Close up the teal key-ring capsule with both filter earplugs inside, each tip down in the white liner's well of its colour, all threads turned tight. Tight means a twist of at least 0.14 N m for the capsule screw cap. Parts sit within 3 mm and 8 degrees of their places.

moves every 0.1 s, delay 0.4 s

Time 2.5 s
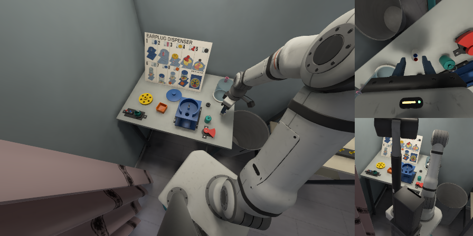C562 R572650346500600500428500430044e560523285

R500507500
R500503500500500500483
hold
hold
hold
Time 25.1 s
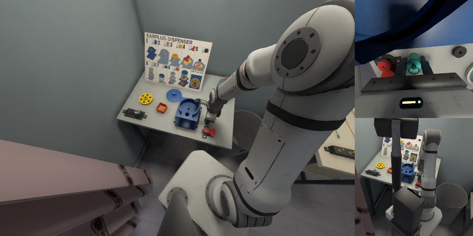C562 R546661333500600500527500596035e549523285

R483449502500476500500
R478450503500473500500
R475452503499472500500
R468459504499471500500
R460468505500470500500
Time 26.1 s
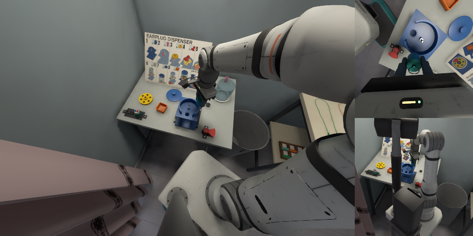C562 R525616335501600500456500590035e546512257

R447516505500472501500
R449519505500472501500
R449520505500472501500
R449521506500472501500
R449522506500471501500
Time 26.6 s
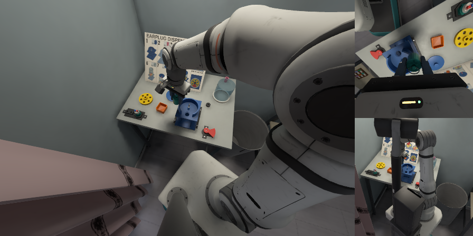C562 R497618338501600500416501555035e537515265

R449522505500471501500
R449521505500472501500
R449521505500472500500
R450522505500473500500
R455522505500476501500
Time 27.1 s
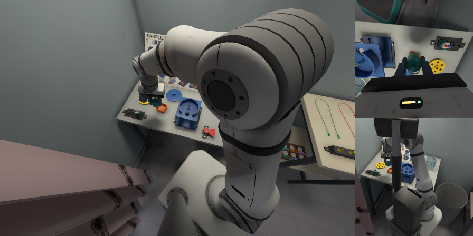C562 R469628341500600500400500504035e521523276

R463520504500480501500
R477518503500487501500
R489515501500493501500
R497508501
hold
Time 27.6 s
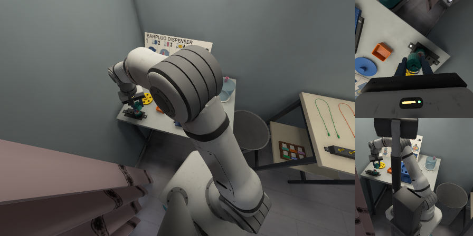C562 R444639343501600499410500457035e503537285

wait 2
R500501500
R500504500
R500506500
R501506500
R501505499
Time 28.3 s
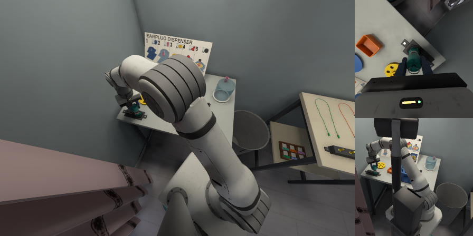C562 R439644344500600499414500448035e498542287

R500505499
R500506500
R500506500
R500506500
R500505500
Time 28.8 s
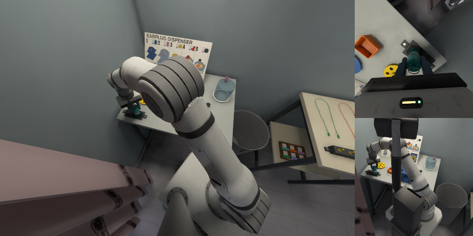C562 R439647343500600499414500448035e498543288

R500505500
R500505500
R500505500
R500504500
hold
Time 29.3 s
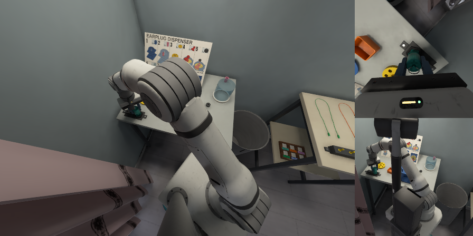C562 R439650343500600499414500448035e497544289

hold
R500502500
R500500500
R500499500
R500498501
R500499501
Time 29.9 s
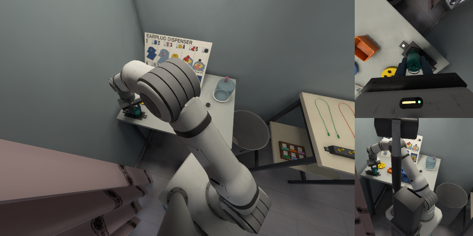C562 R439651344500600500414500448035e496545289

hold
R500502500
R500503500
R500503500
hold
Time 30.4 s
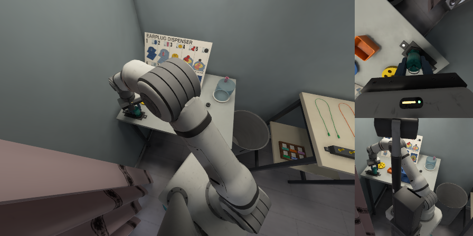C562 R439651344500600499414500448035e497544289

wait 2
R501500500
R500499500
R500498500
hold
R500500500
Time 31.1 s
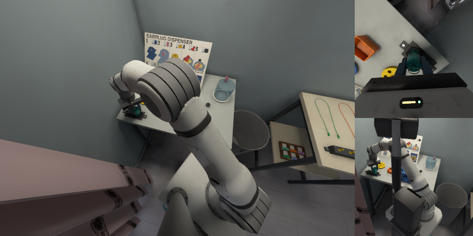C562 R439651344499600499414499448035e496545289

R500502500
R500503499
R500503499
R500502500
hold
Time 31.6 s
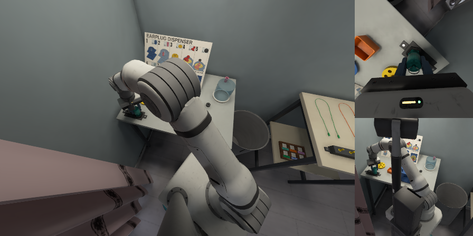C562 R439651344500600499414500448035e497545289

hold
R500501500500514500500
R500501500500530500500
R500501500500543500500
R500501500500552500500
R500501500500556500500
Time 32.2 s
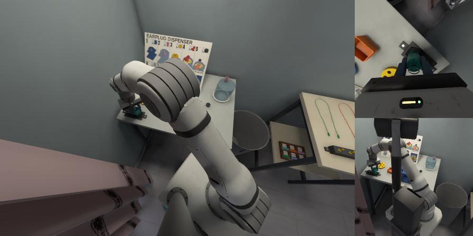C562 R439652343500600499414499448035e496545289

R500501500500556500500
R500501500500556500500
R500501500500556500500
R500501500500556500500
R500501500500556500500
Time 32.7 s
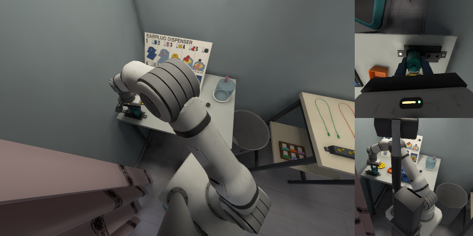C562 R439652344500600500403500525035e496545289

R500501500500556500500
R500501500500556500500
R500501500500556500500
R500501500500556500500
R500501500500556500500
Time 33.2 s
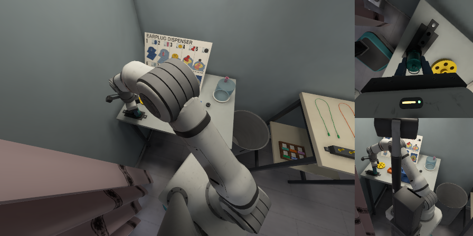C562 R439652344500600500473500596035e496545289

R500501500500556500500
R500501500500556500500
R500501500500556500500
R501501500500556500500
R501501500500556500500
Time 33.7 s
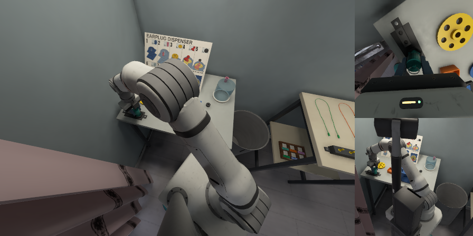C562 R439652344500600500569500572035e496545289

R501501500500556500500
R501501500500556500500
R501501500500556500500
R501501500500556500500
R501501500500556500500
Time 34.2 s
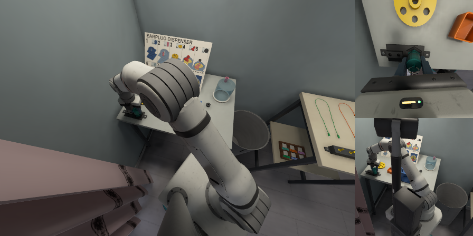C562 R439652344500600500597500477035e496545289

R501501500500556500500
R501501500500556500500
R501501500500553499500
R501501500500541499500
R501501500500526500510
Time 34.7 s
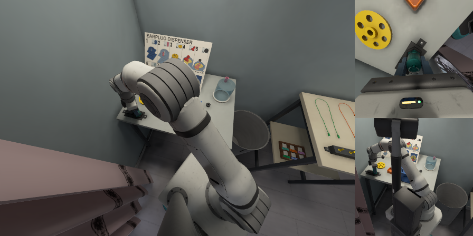C562 R439652344499600500529500404035e496545289

R501501500500513500508
hold
hold
R500499500500497500500
R500499500500484500500
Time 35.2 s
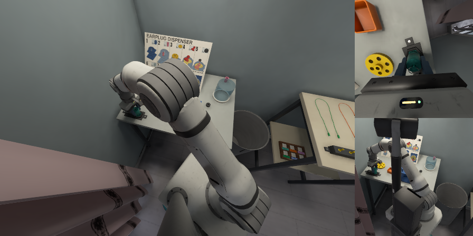C562 R439652344500600500450500413035e496545289

R499500500500469500500
R499500500500455500500
R500500500500446500500
R500500500500441500500
R500500500500440500500
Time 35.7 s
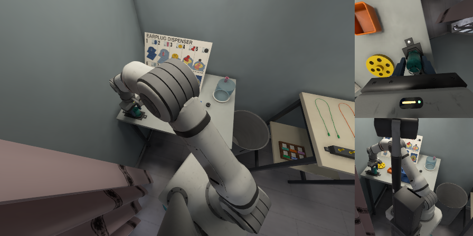C562 R439652344500600500455500411043e496545289

R500500500500441500500
R500500500500441500500
R500499500500440500500
R500499500500440500500
R500500500500441500500
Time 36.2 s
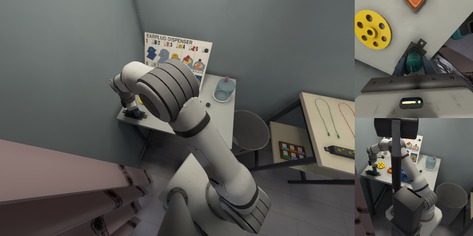C562 R439652344500600500549500413043e496545289

R501500500500441500500
R501500500500441500500
R500500500500441500500
R500500500500440499500
R500500500500440499500
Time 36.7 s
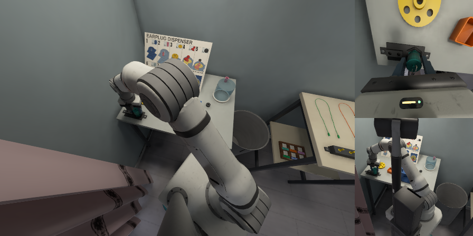C562 R439652344500600500600500505043e496545289

R500500500500441500500
R500500500500441500500
R500500500500440500500
R500499500500443500500
R500499500500457500500
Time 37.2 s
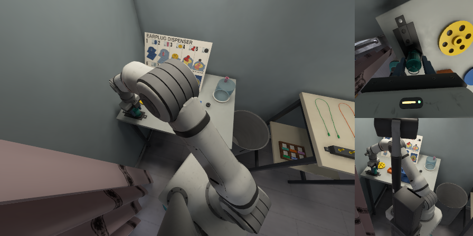C562 R439652344500600500540500591043e496545289

R500500500500472500486
R500500500500486500500
hold
hold
hold
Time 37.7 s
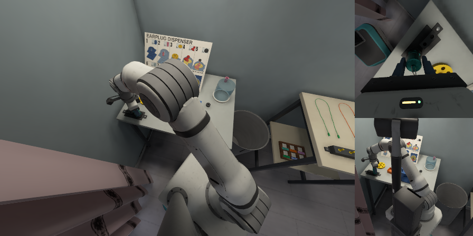C562 R439652344500600500444500583043e496545289

R500500500500500500493
R500500500500500500504
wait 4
R500500500500516500500
R500500500500532500500
R500500500500546500500
R500500500500555500500
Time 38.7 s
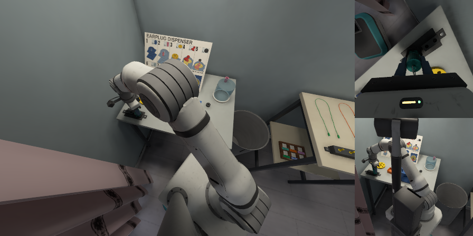C562 R439652344500600500435500576036e496545289

R500500500500558500500
R500500500500559500500
R500500500501560500500
R500500500501560500500
R500500500500559500500
